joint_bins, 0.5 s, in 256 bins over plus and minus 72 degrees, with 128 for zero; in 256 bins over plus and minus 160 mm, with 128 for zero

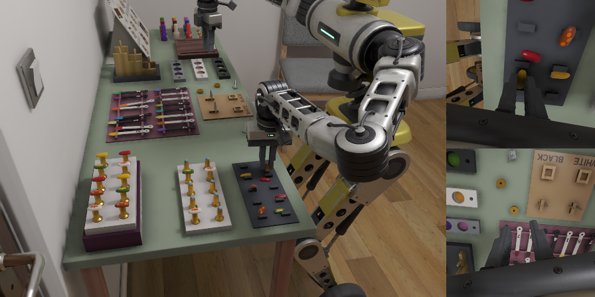R joints 105 79 -93 116 -82 100 -157, 360 -350 182, 0 0 -100, -26 97 0, 27. L joints 72 47 -89 129 73 -88 -18, 314 146 31, -1 0 -100, 98 -18 -1, 12. Torso joints 366. Base. Camera 627 886 636, -21 -79 -57, -97 25 1

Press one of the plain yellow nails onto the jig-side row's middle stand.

128 128 128 128 128 128 128 63 144 130 133 114 146 124 43 0 128 128 128 128
